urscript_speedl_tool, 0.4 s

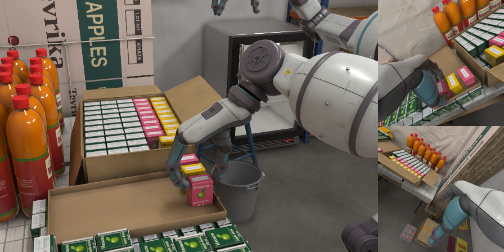R 170 195 1430, 0 100 0, -96 0 -26, 119, tips 21 -14 152, 30 130 154, 6 130 155. L 22 418 684, -3 100 -1, 95 3 30, 51, tips 21 -22 153, 34 -94 155, 9 -94 154. Base. Camera 622, 0 41 91, 100 0 0

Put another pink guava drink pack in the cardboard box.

speedl(in_tool([0.000, 0.000, 0.000, 0.00, 0.00, 0.00]), a=5) # right
rq_move(0) # right
set_thumb([0.000, 0.000, 0.000]) # right
set_index([0.000, 0.000, 0.000]) # right
set_middle([0.000, 0.000, 0.000]) # right
speedl(in_tool([0.000, 0.000, 0.000, 0.00, 0.00, 0.00]), a=5) # left
rq_move(163) # left
set_thumb([0.000, -0.011, 0.000]) # left
set_index([0.000, 0.012, 0.000]) # left
set_middle([0.000, 0.010, 0.000]) # left
set_base([0.000, 0.000, 0.000])
